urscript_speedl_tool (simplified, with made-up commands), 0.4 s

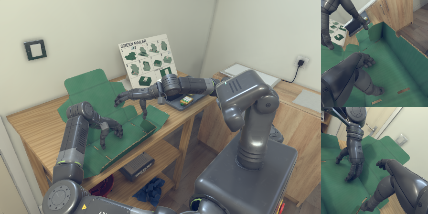R -83 558 767, -33 94 4, -94 -33 9, 96, tips 17 -21 118, 21 114 119, 4 115 120, -12 116 116, -28 112 97. L -148 653 672, 9 100 -4, -60 2 -80, 77, tips 15 0 124, 21 -92 125, 4 -92 125, -12 -93 122, -28 -94 107. Base. Camera 1531, 5 56 82, 100 -9 0

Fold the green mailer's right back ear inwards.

right: speedl(in_tool([-0.192, -0.122, -0.030, 0.30, 0.12, -0.50]), a=5)
right: rq_move(0)
right: set_thumb([-0.003, 0.000, 0.000])
right: set_index([0.000, 0.000, 0.000])
right: set_middle([0.000, 0.000, 0.000])
right: set_ring([0.000, 0.000, 0.000])
right: set_little([0.000, 0.000, 0.000])
left: speedl(in_tool([0.000, -0.001, 0.000, 0.00, 0.00, 0.00]), a=5)
left: rq_move(57)
left: set_thumb([0.000, 0.000, 0.000])
left: set_index([0.000, 0.000, 0.000])
left: set_middle([0.000, 0.000, 0.000])
left: set_ring([0.000, 0.000, 0.000])
left: set_little([0.000, 0.000, 0.000])
set_base([0.000, 0.000, 0.000])
